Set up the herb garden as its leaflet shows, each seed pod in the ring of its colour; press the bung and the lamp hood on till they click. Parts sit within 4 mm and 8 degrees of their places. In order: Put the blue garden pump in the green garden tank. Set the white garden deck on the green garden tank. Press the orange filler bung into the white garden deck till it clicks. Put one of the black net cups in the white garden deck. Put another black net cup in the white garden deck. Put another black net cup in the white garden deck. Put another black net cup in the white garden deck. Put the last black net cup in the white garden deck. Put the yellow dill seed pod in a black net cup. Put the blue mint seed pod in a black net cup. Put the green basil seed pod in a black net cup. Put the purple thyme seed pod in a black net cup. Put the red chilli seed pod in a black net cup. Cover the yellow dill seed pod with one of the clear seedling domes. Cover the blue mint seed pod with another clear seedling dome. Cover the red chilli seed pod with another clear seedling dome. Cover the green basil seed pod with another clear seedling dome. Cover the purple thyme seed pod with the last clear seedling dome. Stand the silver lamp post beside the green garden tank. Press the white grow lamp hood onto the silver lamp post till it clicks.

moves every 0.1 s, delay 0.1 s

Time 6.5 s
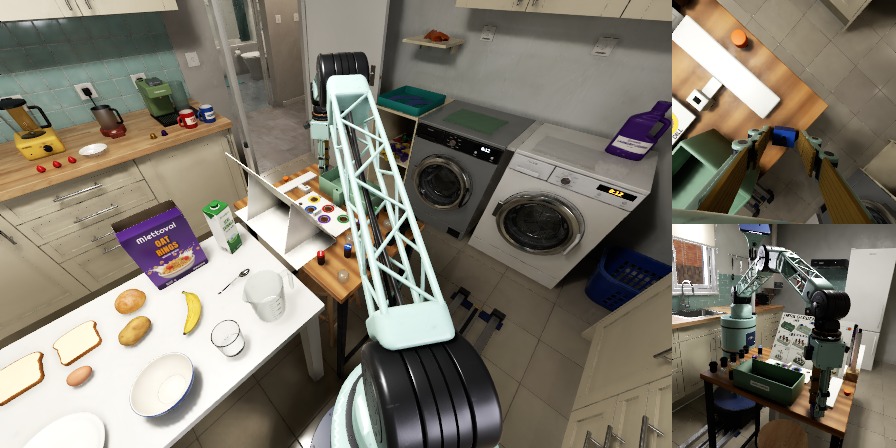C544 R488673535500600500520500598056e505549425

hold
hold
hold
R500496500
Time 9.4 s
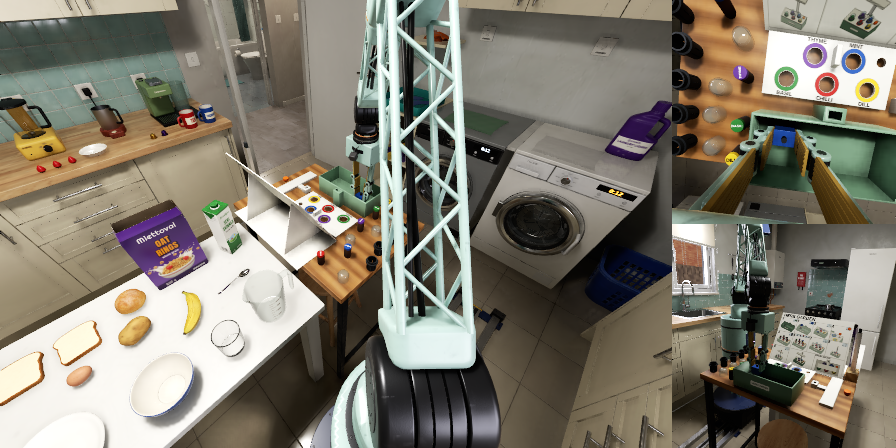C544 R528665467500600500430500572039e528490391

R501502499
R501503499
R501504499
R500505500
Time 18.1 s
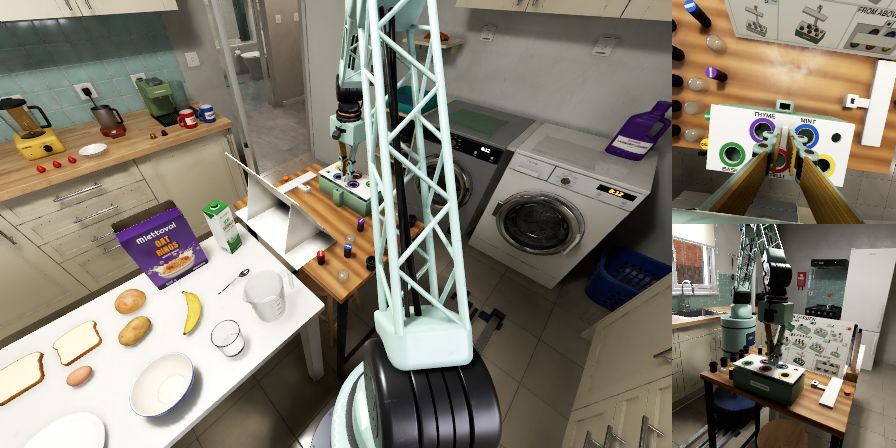C544 R513653482500600500430500572011e520492392

R500503500
R500504500
R500505500
R500505500
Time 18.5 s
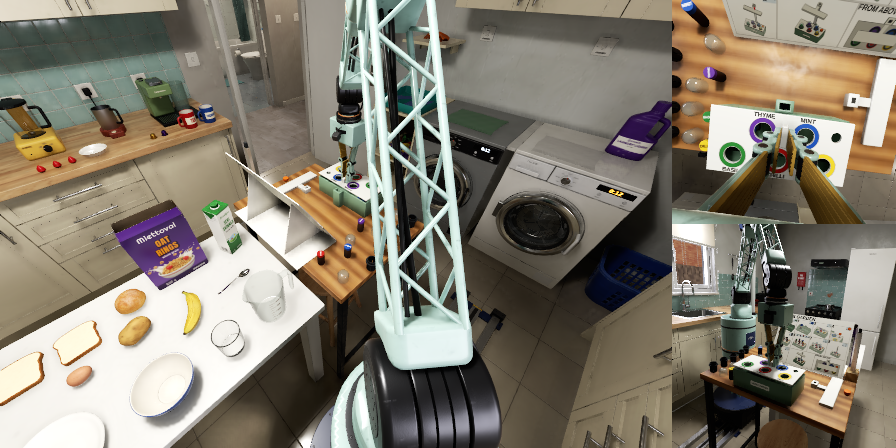C544 R513654482500600500431500572011e520493393

R500505500
R500505500
R500504500
hold
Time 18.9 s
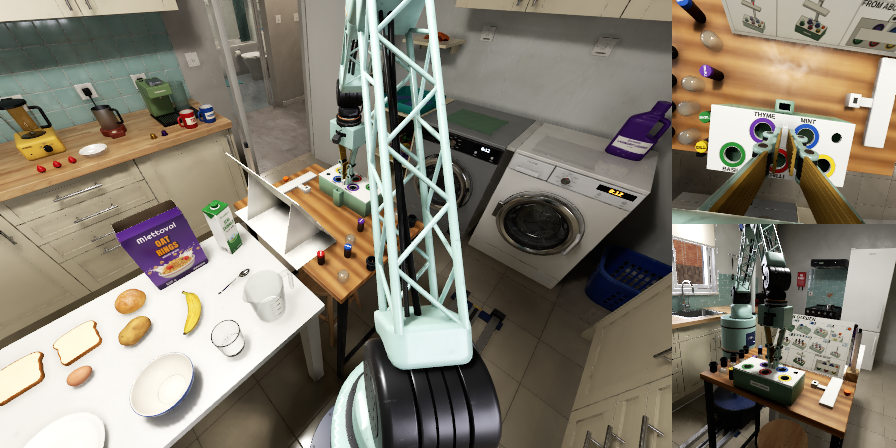C544 R513657482500600501430499572011e520493393

hold
R500500500
hold
hold
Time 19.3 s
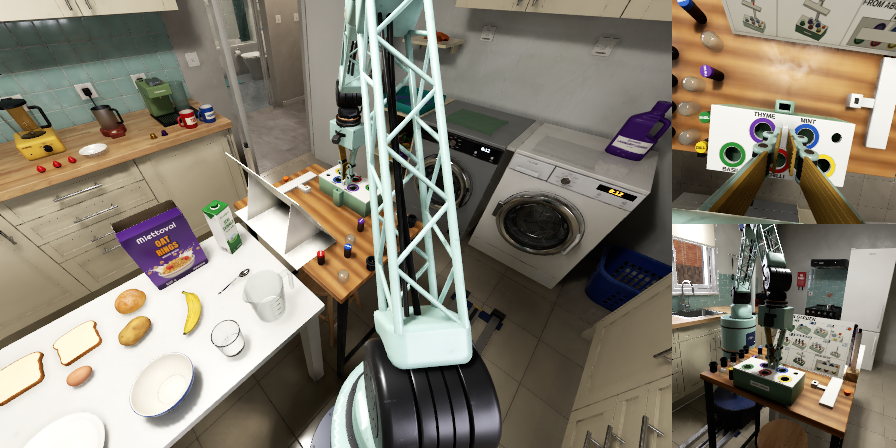C544 R513657482500600500431500572011e519494394

R500500500500500500531
hold
hold
hold
hold
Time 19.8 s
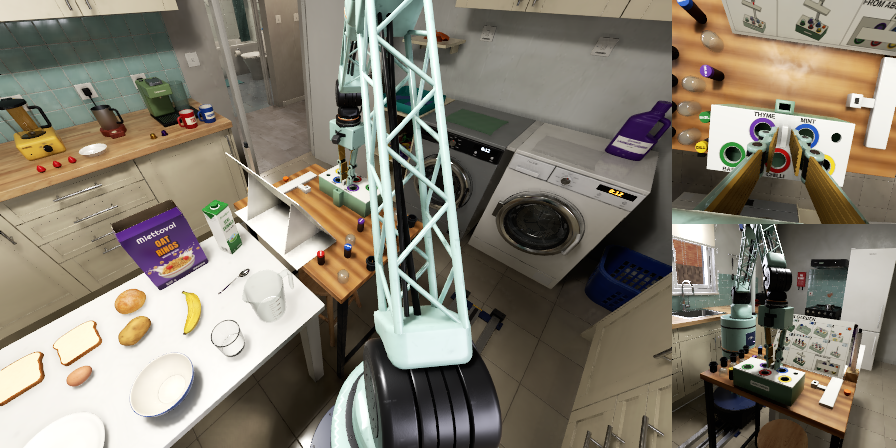C544 R513657482500600500430500572031e519494394

hold
hold
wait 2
R500492500
R499483500500501500500
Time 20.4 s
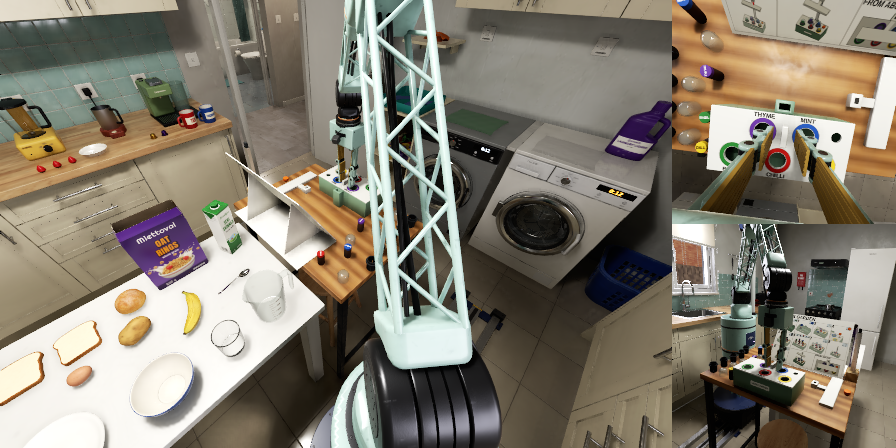C544 R513657482500600500431500572042e519494394

R496471502500503500500
R489467506500506500500
R471471514500516500500
R454482522499525500500
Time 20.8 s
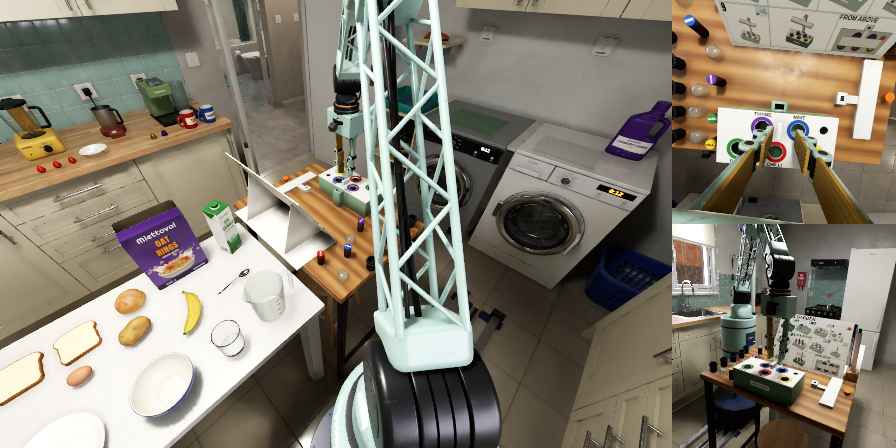C544 R509645484500600501436500577042e518490390

R442494528499531500500
R440503529500533500500
R439509529501533501500
R438514529501533501500
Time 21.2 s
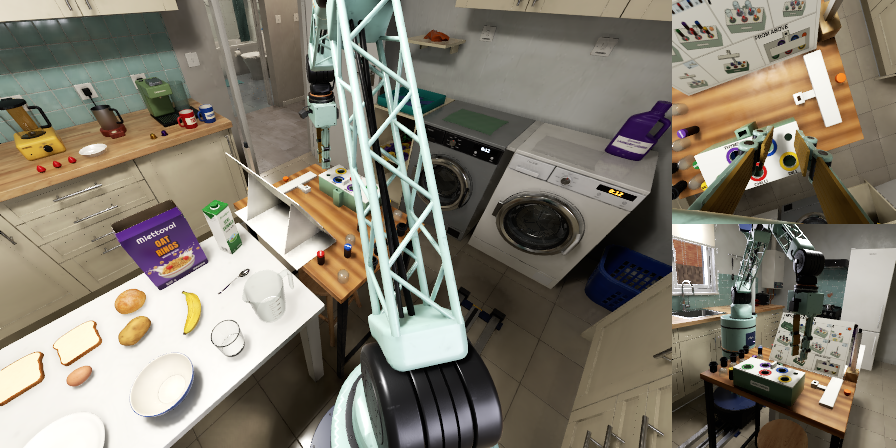C544 R486642495501600499477501597042e507497395

R439517529501533501500
R440521528501532501500
R443525527502530501500
R446529526502529501500
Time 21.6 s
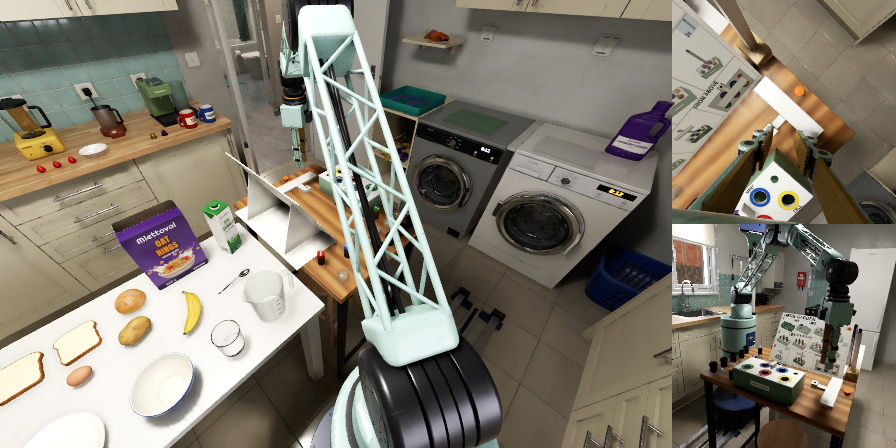C544 R461649508501600498525502597042e492514404

R454532522502525501500
R464534518502519502500
R477532512503512502500
R488529507503507502500
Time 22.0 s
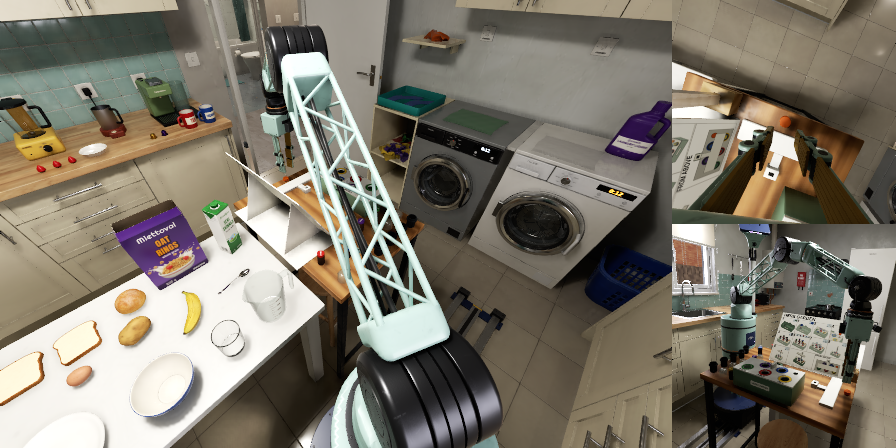C544 R443662516501600498555501583042e480535413

R495522503
R498514501
R499506500501500501500
hold
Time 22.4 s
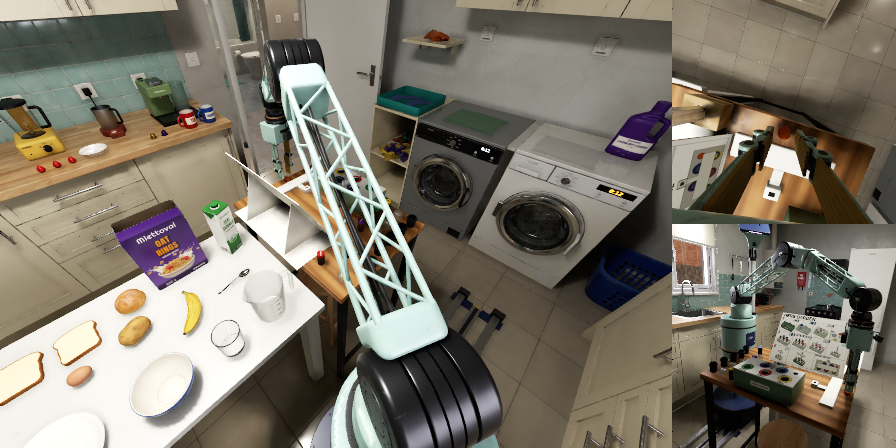C544 R441670518500600500558500581042e478541415

hold
hold
R501508500
R501515501
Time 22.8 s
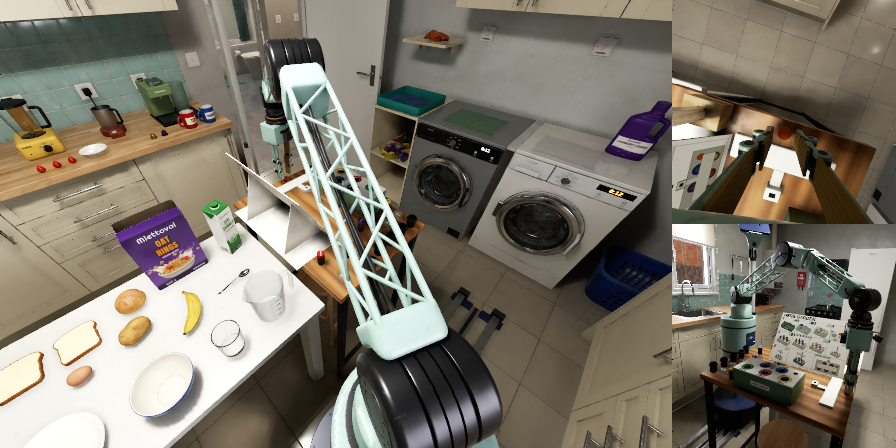C544 R441670517500600500559500581042e478540415

R500516501
R500511500
R500505500
hold
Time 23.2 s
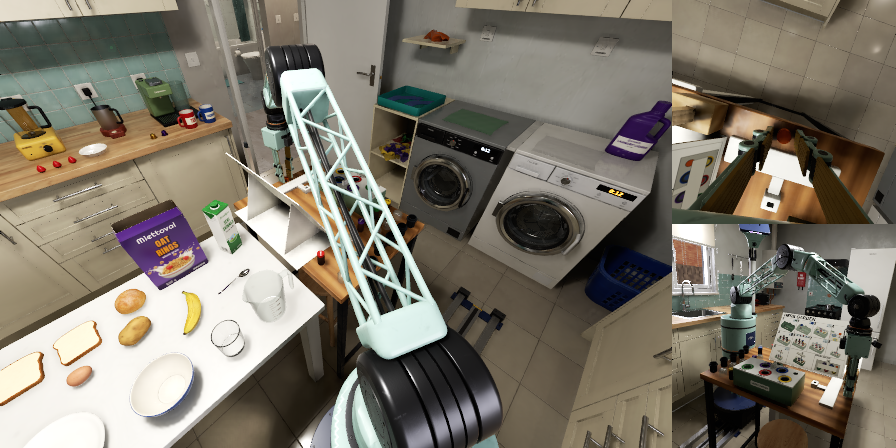C544 R441676518500600500559500581042e478544416

hold
hold
hold
R500500500500500500476
hold
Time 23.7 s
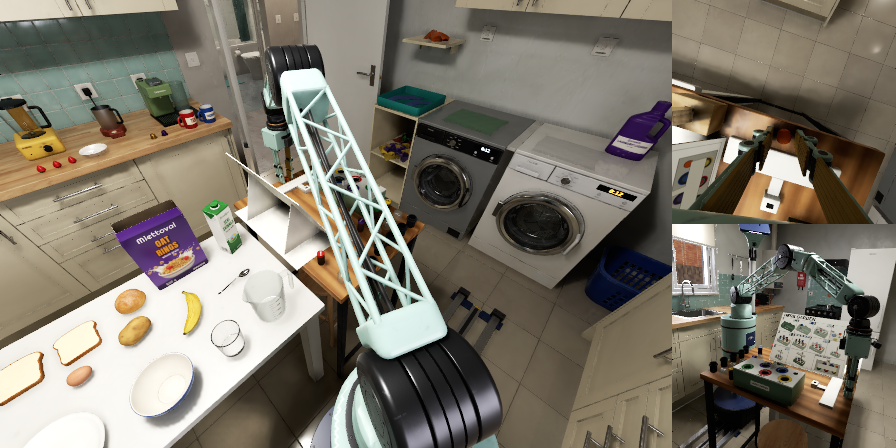C544 R441676518500600500559500581042e478544416

hold
hold
hold
hold
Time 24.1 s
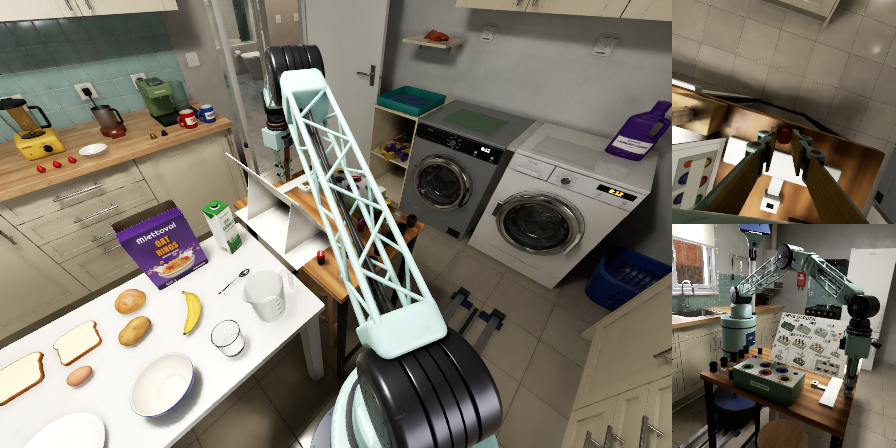C544 R441676518500600500559500581026e478544416

R500499500
R500492500
R502483499
R508470497
R517463494
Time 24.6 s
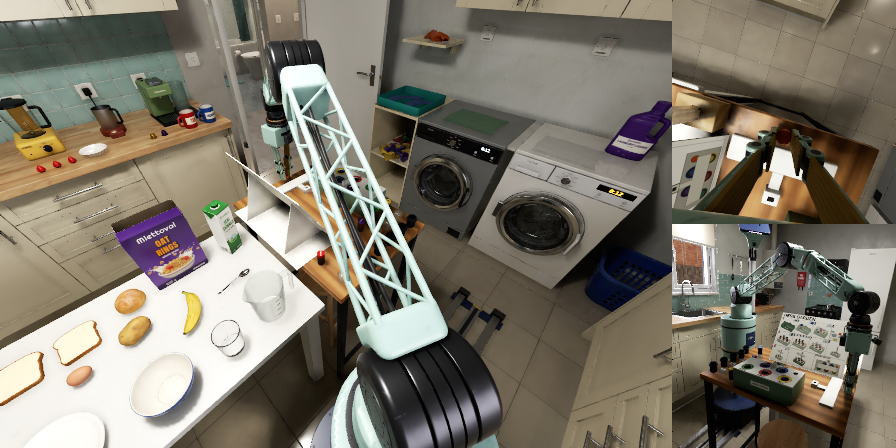C544 R442671517500600500559500581026e478541415

R532459489
R544461484
R553467481
R557473480
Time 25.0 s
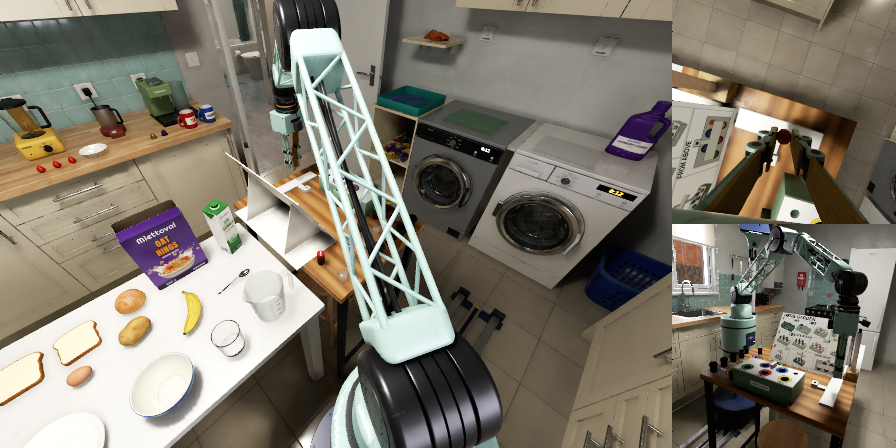C544 R456655512499600502559499581026e486523409

R558482480
R557487479
R553494482
R546500484
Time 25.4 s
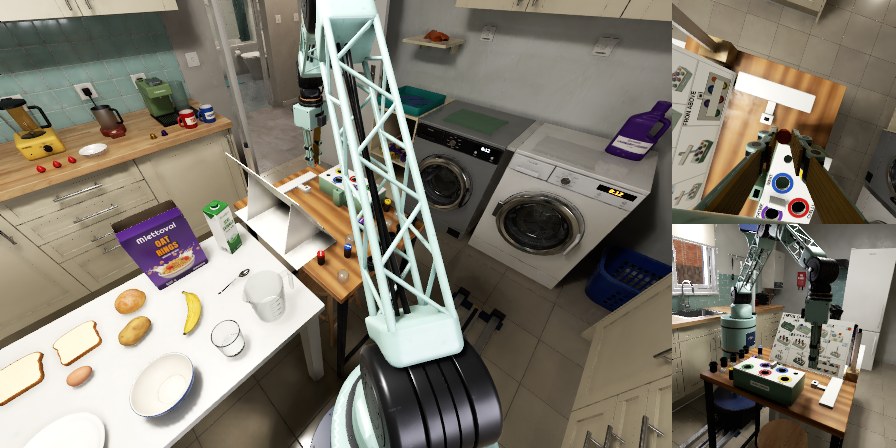C544 R481647503499600501559500581026e501507401

R533509489
R521514493
R510515497
R503512499
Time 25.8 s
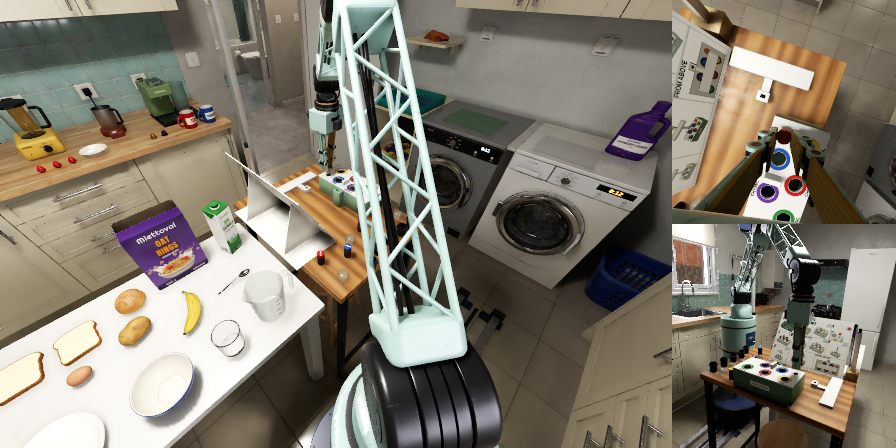C544 R493651499499600500559501581026e509502400

hold
R500501500
hold
hold
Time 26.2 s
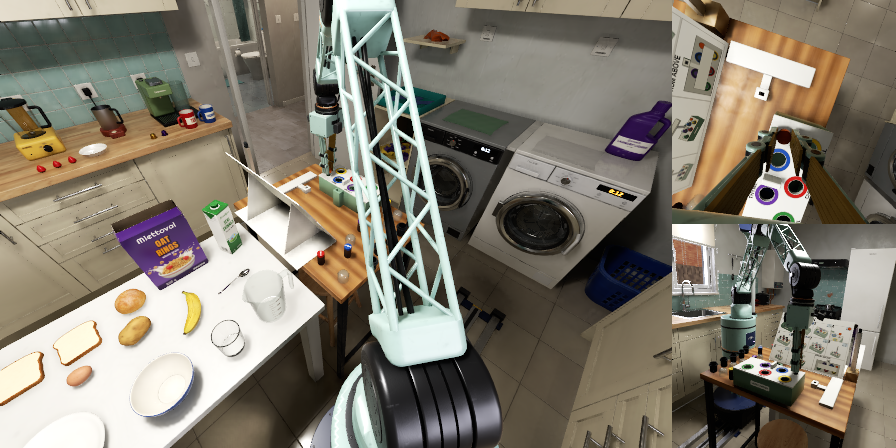C544 R494653499500600500559500581026e509504401

hold
R500501500
R500502500
R500504500
R500504500
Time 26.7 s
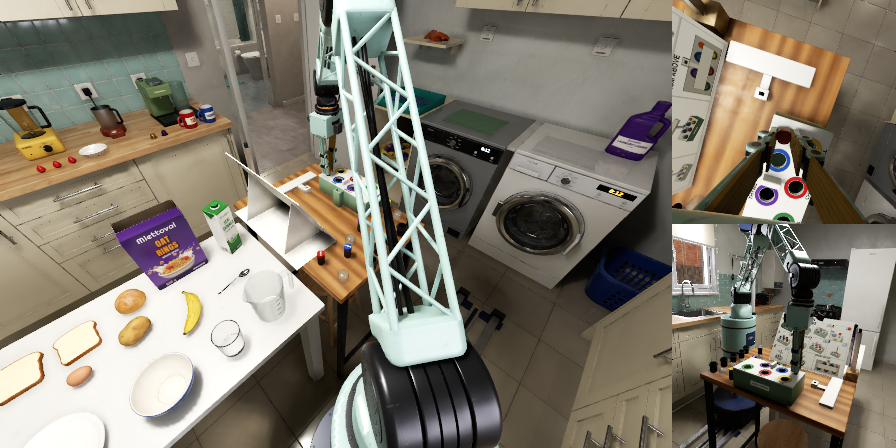C544 R494653499500600500559500581026e509504401

R500505500
R500505500
R500505500
R500505500
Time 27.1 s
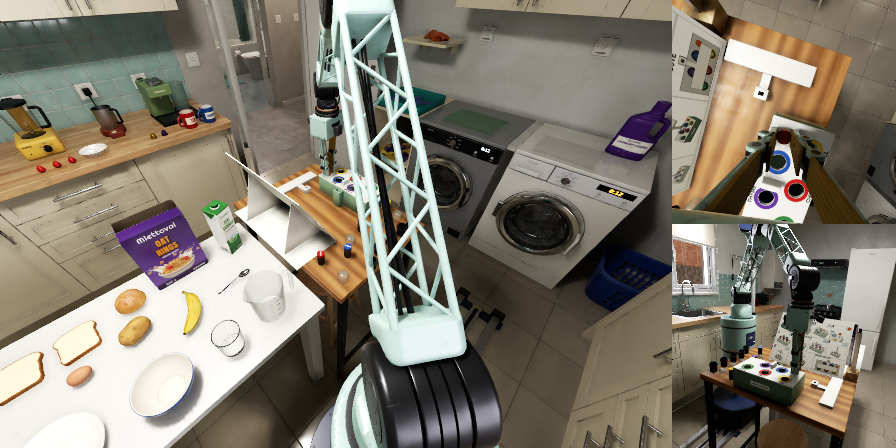C544 R494655499500600500559500581026e509505402

R500506500
R500507500
R500509500
R500510500
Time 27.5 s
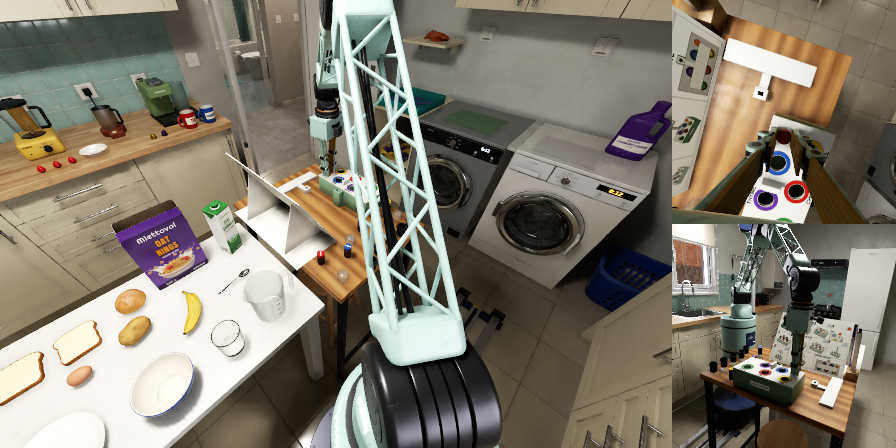C544 R494656499500600500559500581026e509505402

R500511500
R500510500
R500510500
hold
R500508500
R500506500
R500504500
R500503500
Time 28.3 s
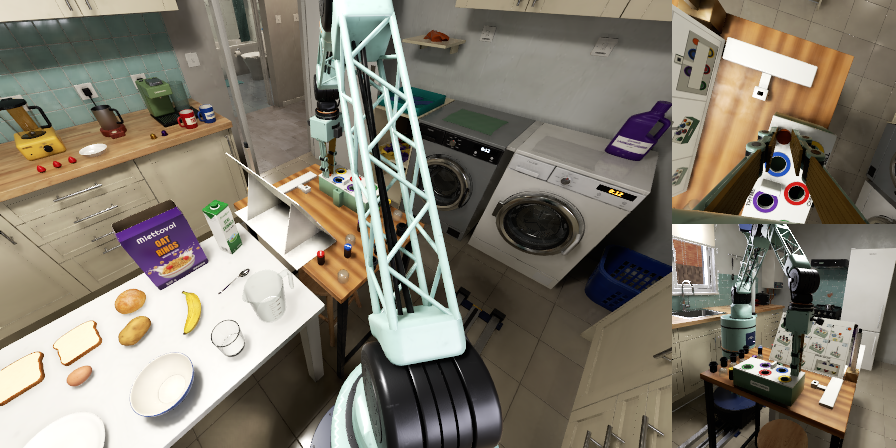C544 R494657499500600500559500581026e509506403

R500502500
R500501500
hold
hold
R500501500500500500520
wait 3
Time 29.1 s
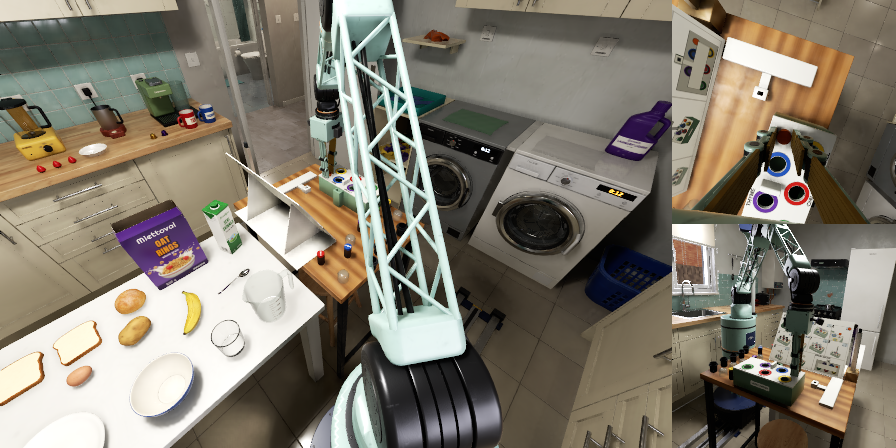C544 R494657499500600500559500581036e509506403

hold
hold
R500498500
R500492500
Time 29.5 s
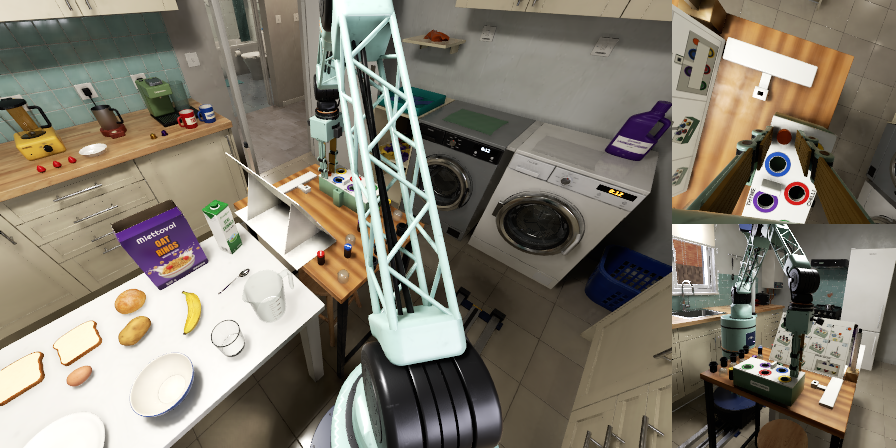C544 R493657499500600500559500581046e509506402

R500483500
R500475500
R500473500
R500477500
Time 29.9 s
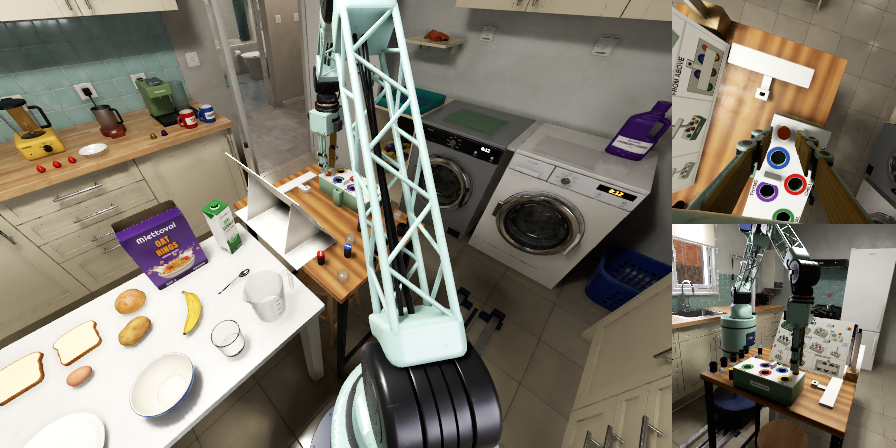C544 R494649499500600500559500581046e509503400

R500484500
R500489500
R500494500
R500498501
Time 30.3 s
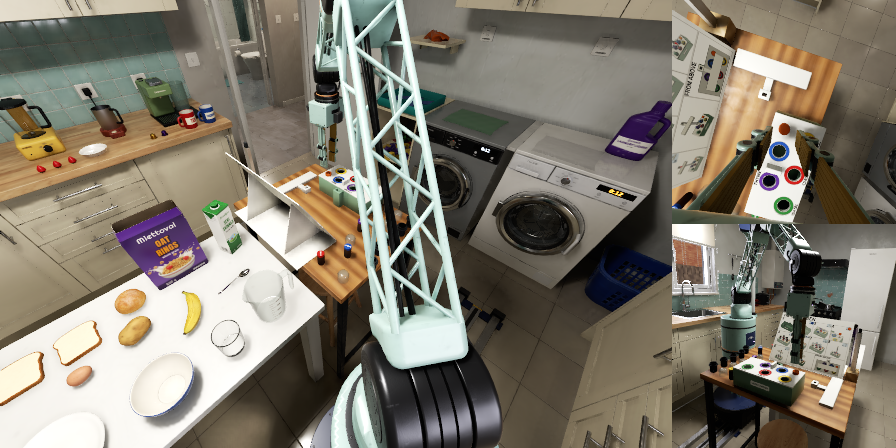C544 R494642499500600500559500581046e509499397

hold
R500500500
hold
B500502496
B500506485
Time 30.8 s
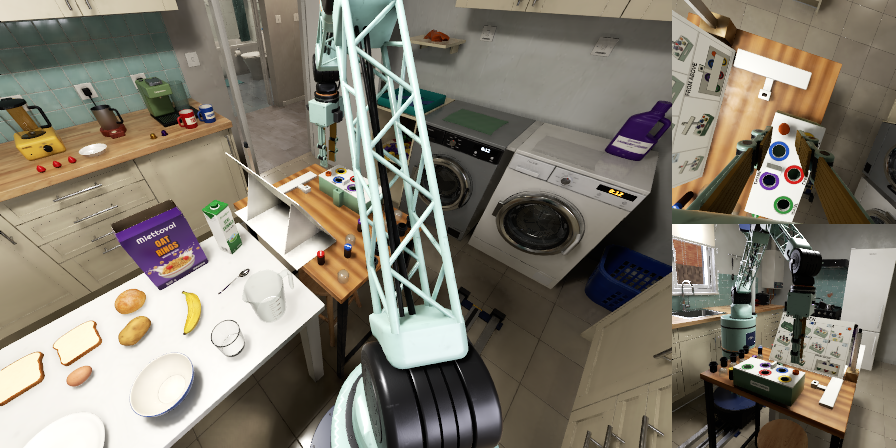C544 R493642499500600500559500581046e509499397

B500512470
B500519454
B499525442
B497528434
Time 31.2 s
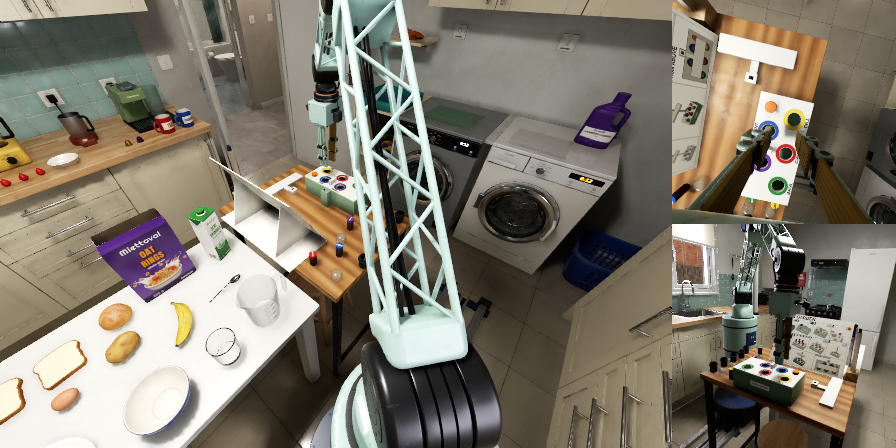C544 R494642499500600500559500581046e507499398

B496529430
B495529429
B493527434
B493523443
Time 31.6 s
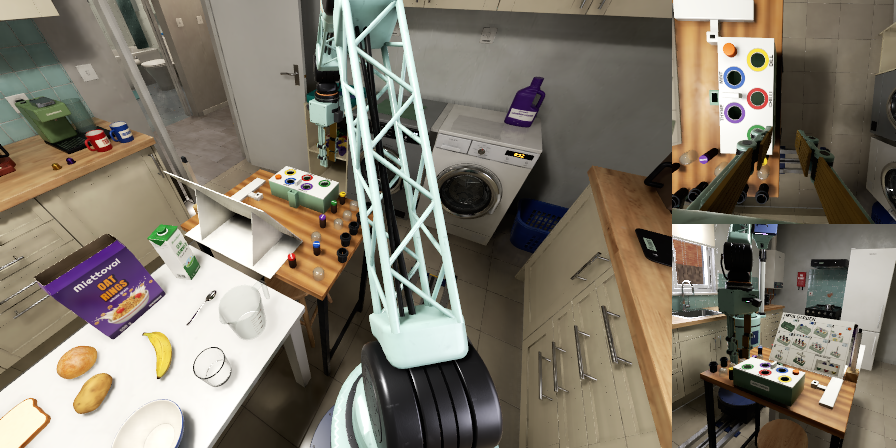C544 R494642499499600499559501581046e507500398

B494517455
B495511470
B498505486
hold
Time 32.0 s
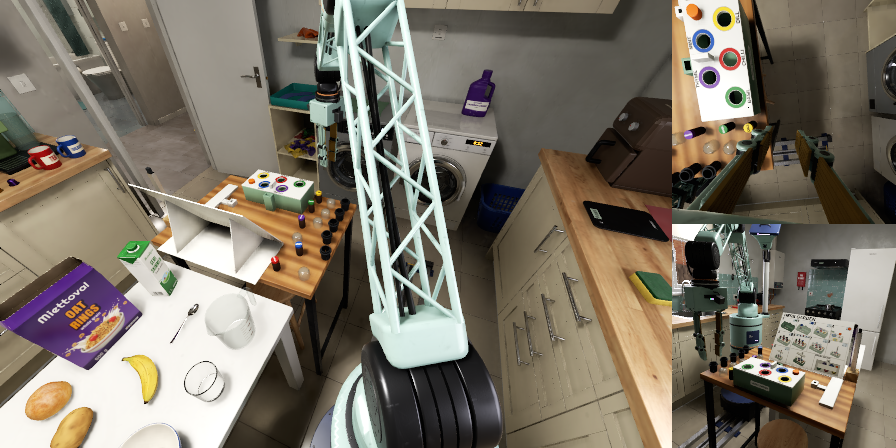C544 R494642499499600500559501581046e509499398

hold
hold
hold
hold
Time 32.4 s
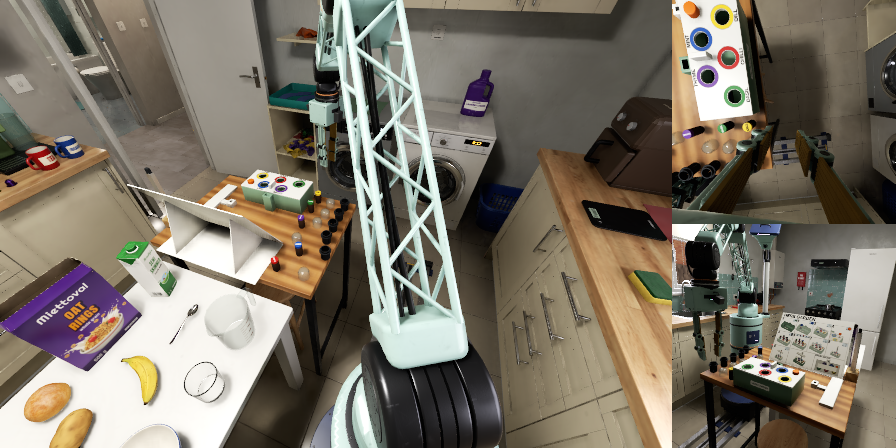C544 R494642499500600500559500581046e510499397

hold
R500504500e500504500
R500511500e500511500
R500520500e500519501
R500525500e500523501
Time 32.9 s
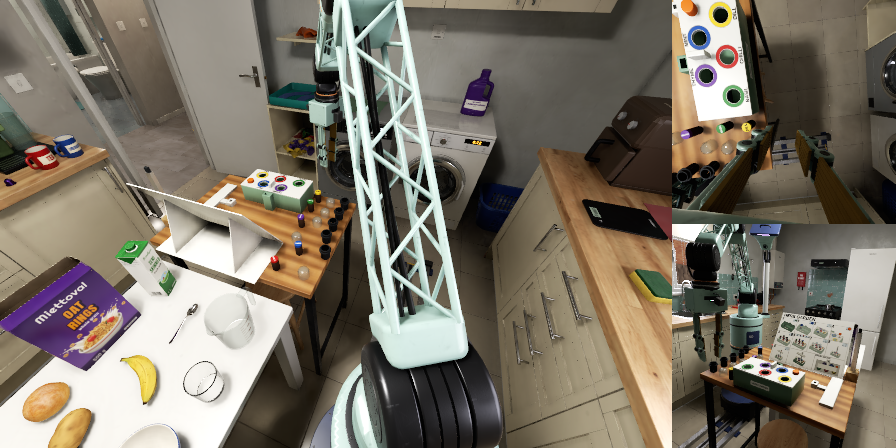C544 R494642499500600500559500581046e509499397

R500526500e500524501
R500524500e500523501
R500522500e500521500
R500517500e501519498
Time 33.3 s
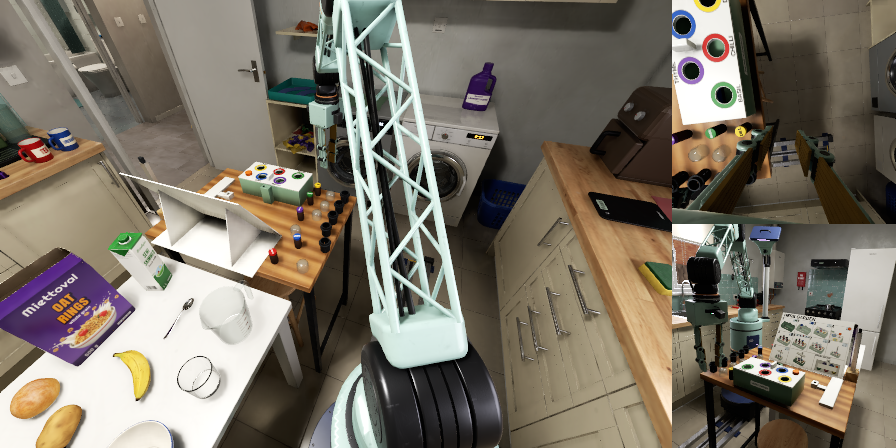C544 R494644499500600500559500581046e509500398

Re501512497
R500501500
hold
hold
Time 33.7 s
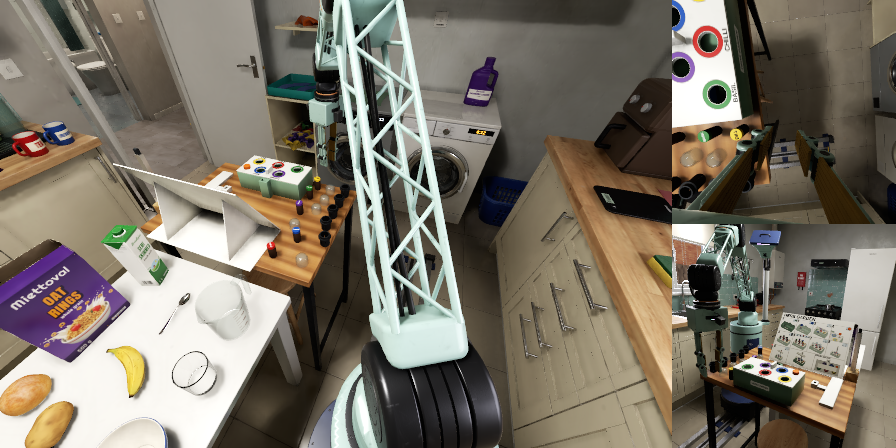C544 R494642499500600500559500581046e509499397

hold
R503499493
R507498485
R514496474
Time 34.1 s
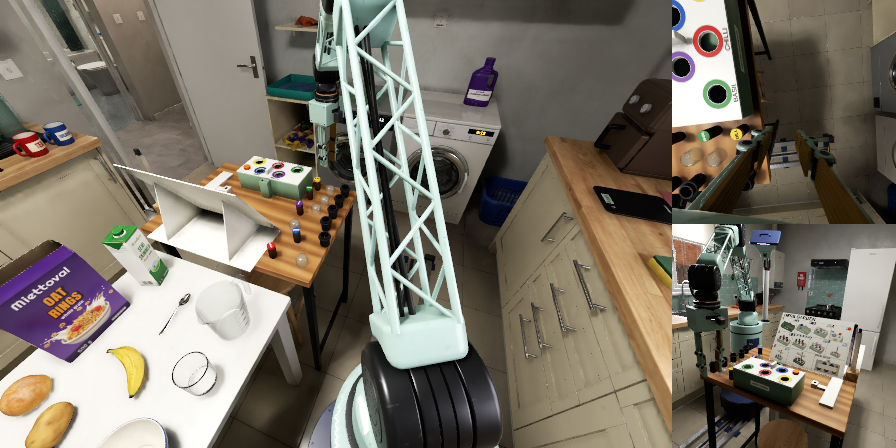C544 R494642497500600500559500581046e510499396

R519495464
R523494454
R525494451
R523498453
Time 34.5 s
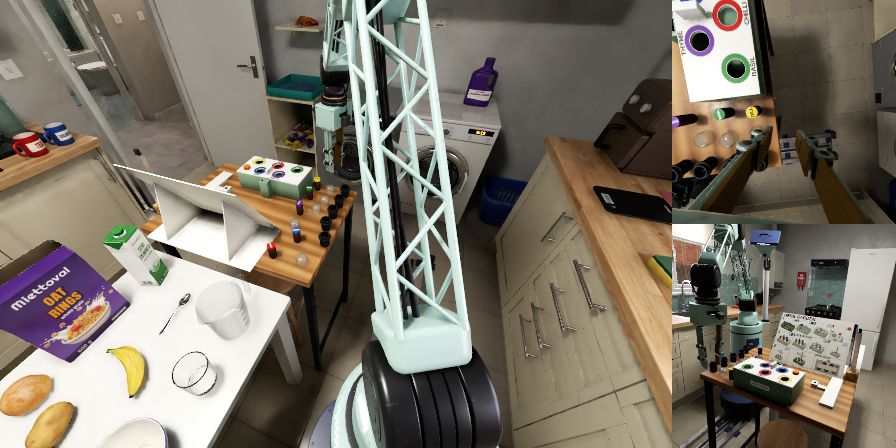C544 R501640483500600501559499581046e514487387

R520501459
R515508471
R509513482
R504514492
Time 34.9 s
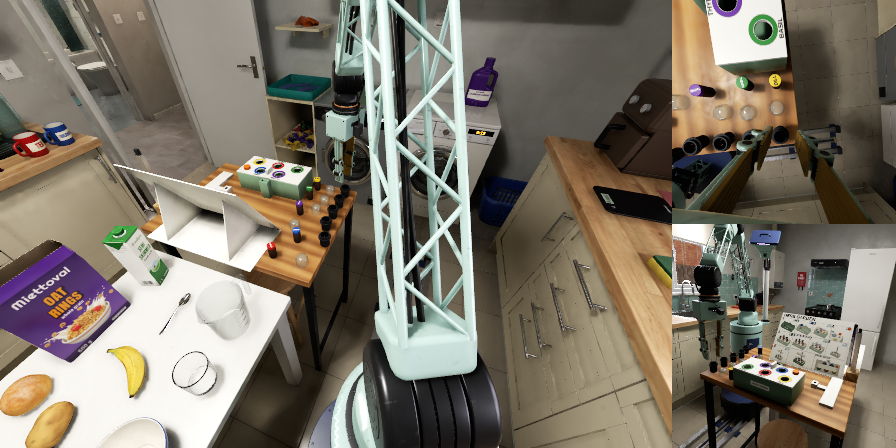C544 R510641466499600502559499581046e519478377

R501510497
R500505500
hold
hold
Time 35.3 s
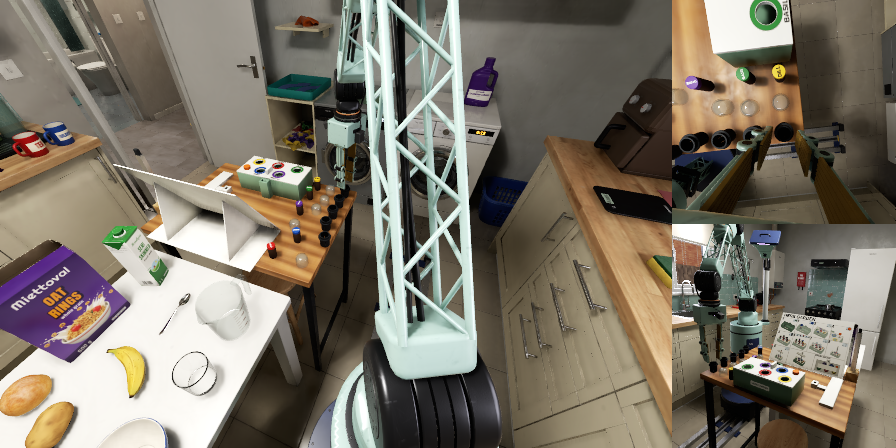C544 R511645464500600500559500581046e519479378

R500507500
R499513500
R499514500
R500509500
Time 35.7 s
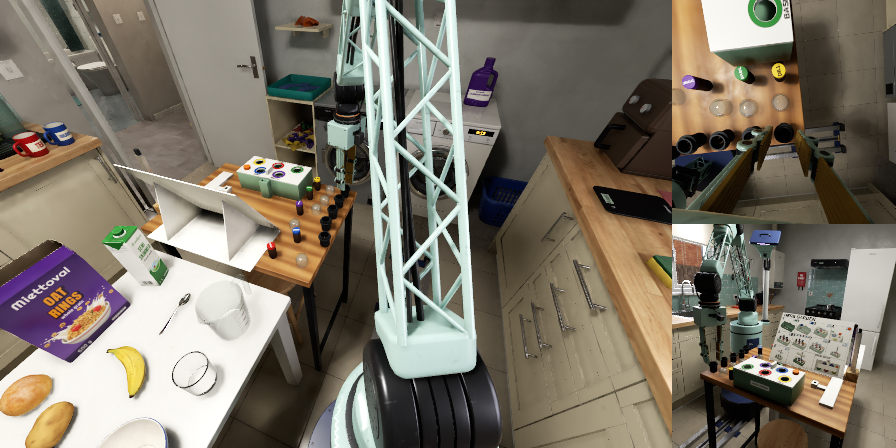C544 R511648464500600500559500581046e519481380

hold
R500501500
hold
hold
